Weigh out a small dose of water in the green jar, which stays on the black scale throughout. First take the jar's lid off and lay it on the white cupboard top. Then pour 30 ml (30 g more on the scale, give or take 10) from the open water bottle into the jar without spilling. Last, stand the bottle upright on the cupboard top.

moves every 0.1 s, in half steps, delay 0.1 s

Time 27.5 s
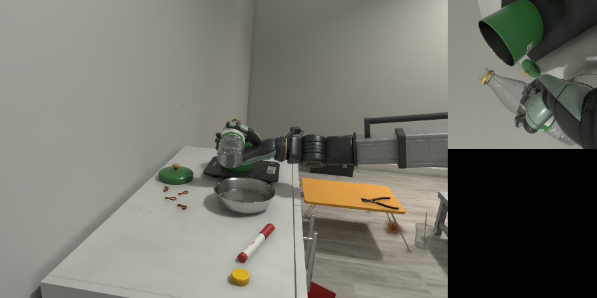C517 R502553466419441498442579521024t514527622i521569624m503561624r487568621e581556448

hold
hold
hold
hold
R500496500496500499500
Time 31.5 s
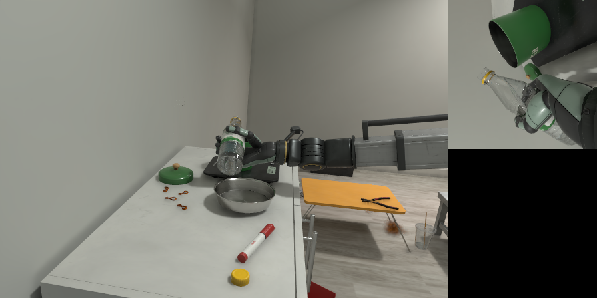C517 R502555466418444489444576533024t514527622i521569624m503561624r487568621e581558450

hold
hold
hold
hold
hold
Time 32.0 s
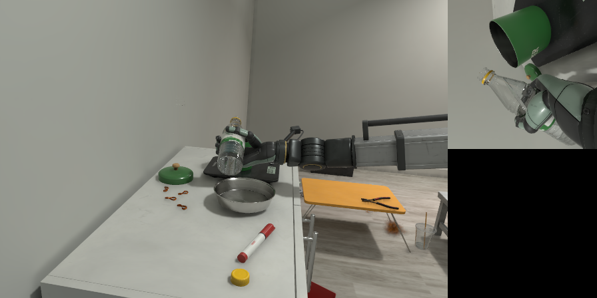C517 R502555466418444489444576533024t514527622i521569624m503561624r487568621e581558450

hold
hold
hold
hold
hold
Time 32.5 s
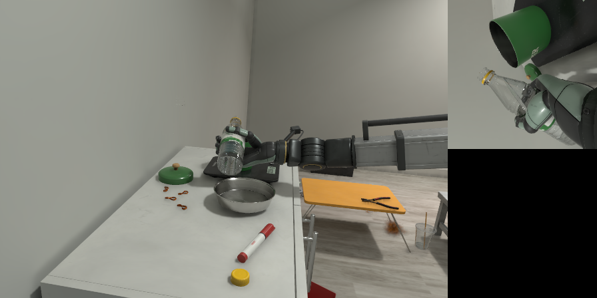C517 R502555466418444489444576533024t514527622i521569624m503561624r487568621e581558450

hold
hold
hold
hold
hold
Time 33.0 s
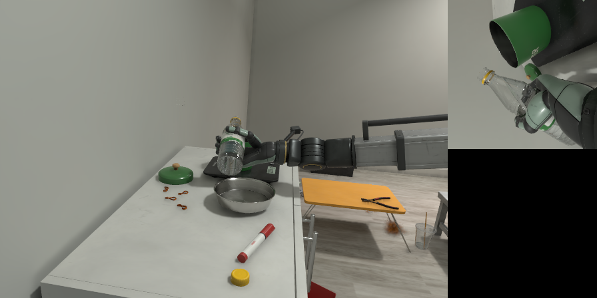C517 R502555466418444489444576533024t514527622i521569624m503561624r487568621e581558450

hold
hold
R500492500509500499500
R501488498520500498500
R501480496533500496500
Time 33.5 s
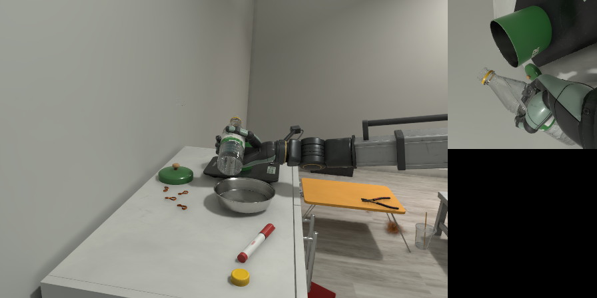C517 R502555466417445488444576535024t514527622i521569624m503561624r487568621e581558450

R499478489539498496500
R493476470545494497500
R485476449546490500500
R479478428547486502500
R476478417547484502500
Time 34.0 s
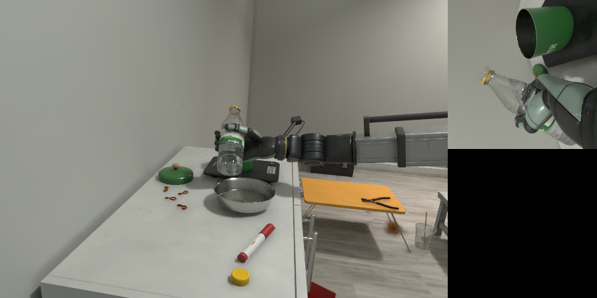C517 R501551460417452470444564553024t514527622i521569624m503561624r487568621e581555449

R474480410547482502500
R475478408545480504500
R473480406545480504500
R472480403545480504500
R469484392547480504500
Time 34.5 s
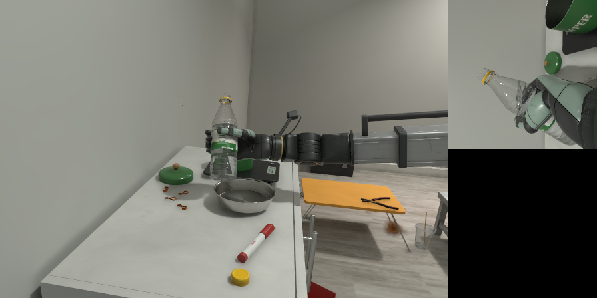C517 R496548441424464447436543563024t514527622i521569624m503561624r487568621e576553442

R466490382547480504500
R465496373547480504500
R462500368547482504500
R461502364545482504500
R461504364545482504500
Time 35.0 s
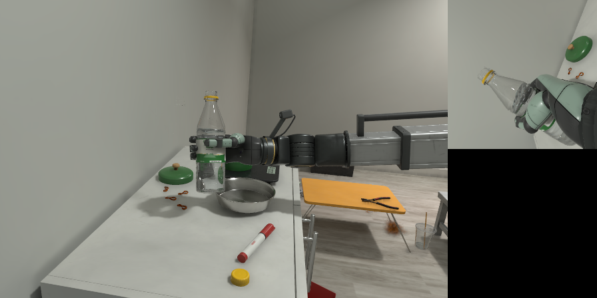C517 R489548416433482428426520564024t514527622i521569624m503561624r487568621e569551431

R466522376541482503500
R474540397533486502500
R483562434523490501500
R491572468
R497570489
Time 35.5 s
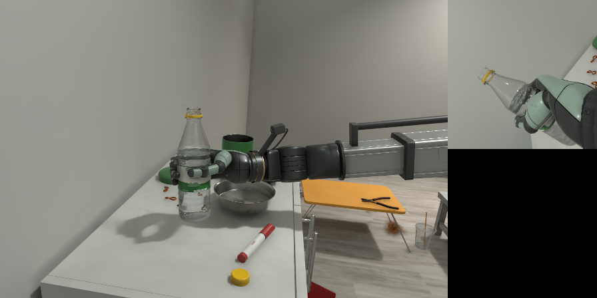C517 R483555395440499420420504560024t514527622i521569624m503561624r487568621e561553417

R499558497
R500542500
R500528500
hold
hold
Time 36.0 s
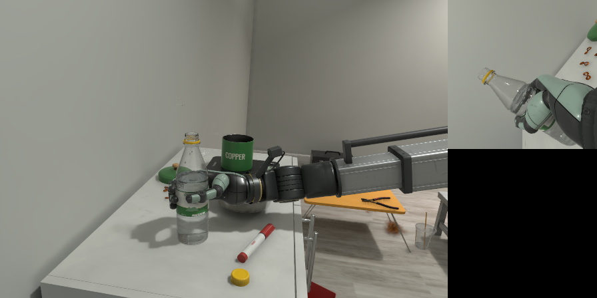C517 R483566394441500419419504559024t514527622i521569624m503561624r487568621e560562416

hold
hold
R499500502t502518496i500490498m501494498r500498500
Rt499500500i500499500m500499500r500499500
Rt500500499i500501500m500501500r500501500
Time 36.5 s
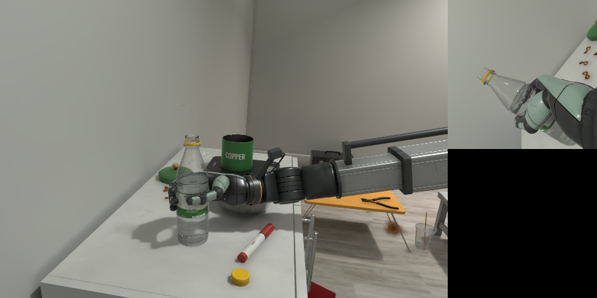C517 R483566394441500419419503559026t514525622i521570624m504562625r487568621e560563416

Rt500502500
Rt501503500i500501500m500501500r500501500
Rt501502500m500501500r500501500
Rt501499500i500504501m500505500r500506500
Rt501492501i500511501m500513499r500512500
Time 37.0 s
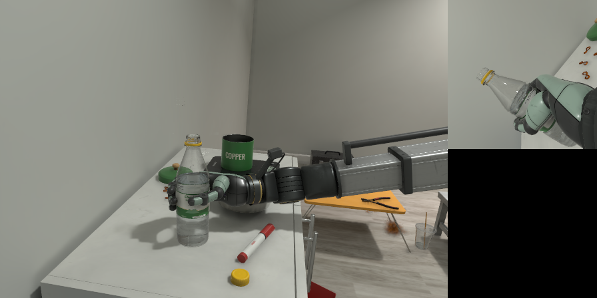C517 R483566394441500419419503559032t514521622i521573624m503564625r487570622e560563416

Rt501486502i500517501m500518500r500514500
Rt501481501i500516500m500518500r500512500
Rt501484500i500511500m501515500r500510500
Rt500489500i500509500m501513500r500510500
Rt500492500i500509500m500511500r500511500
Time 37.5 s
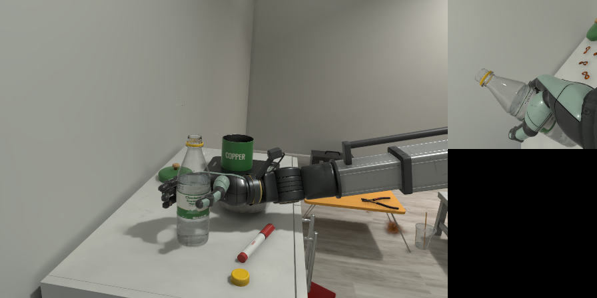C517 R483566394441500419420504559076t515500624i521593625m504588625r487589622e560563416

Rt500493500m500510500r500510500
Rt500496500i500503500
Rt500499500i500501500
hold
Ri500499500
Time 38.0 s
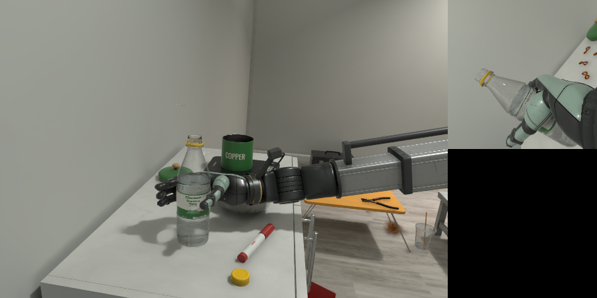C517 R483566394441500419420504559093t515493624i521602625m504600625r487601622e560563416

R506496508
R516488522
R529478541
R543470558
R551456571
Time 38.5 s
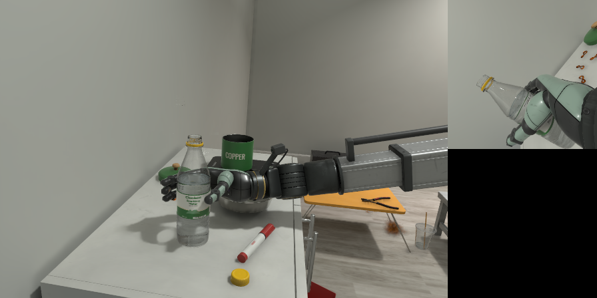C517 R486564397441500419419504559092t515493624i521601625m504600625r487601622e562562418

R554440576
R551428571
R545424563
R538430552
R530438543
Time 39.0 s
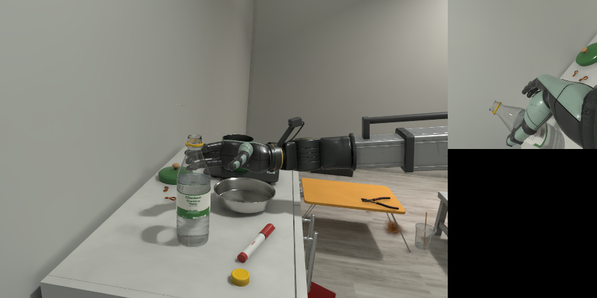C517 R496552411441500419419504559092t515493624i521601625m504600625r487601622e572552429

R521454532
hold
hold
hold
hold
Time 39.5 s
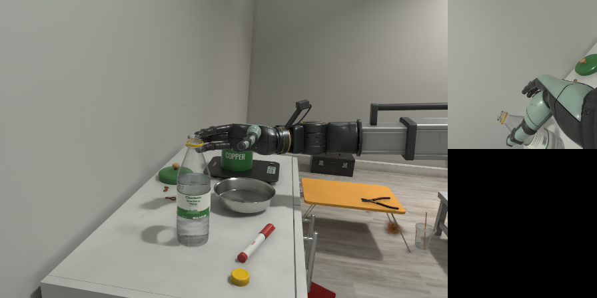C517 R500545416441501419420504559092t515493624i521601625m504600625r487601622e576545434

R500498500
hold
hold
hold
hold
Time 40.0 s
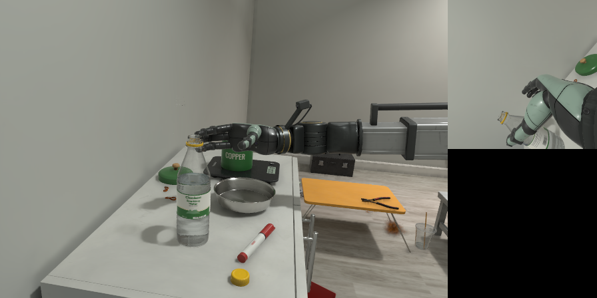C517 R500545416441500419420504559092t515493624i521601625m504600625r487601622e576545434

hold
hold
hold
hold
hold
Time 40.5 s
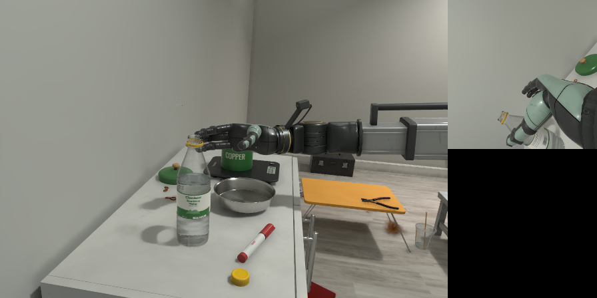C517 R500545416441500419420504559092t515493624i521601625m504600625r487601622e576545434

hold
hold
hold
hold
hold
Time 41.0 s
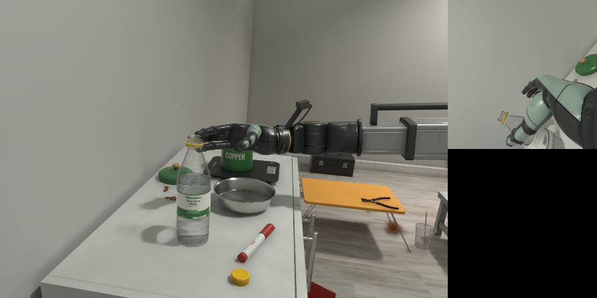C517 R500545416441500419420504559092t515493624i521601625m504600625r487601622e576545434

hold
hold
hold
hold
hold
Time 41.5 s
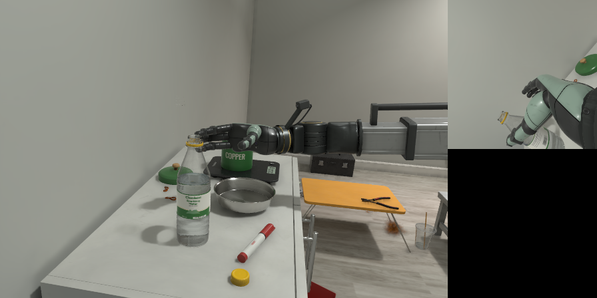C517 R500545416441500419420504559092t515493624i521601625m504600625r487601622e576545434

hold
hold
hold
hold
hold
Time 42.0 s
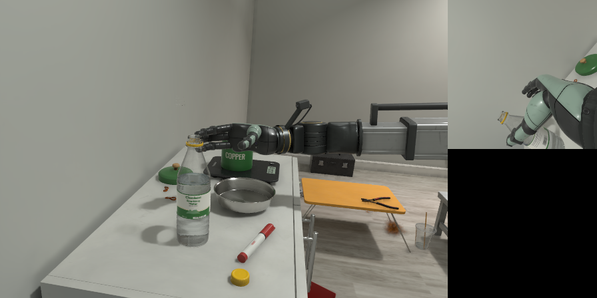C517 R500545416441500419420504559092t515493624i521601625m504600625r487601622e576545434

done
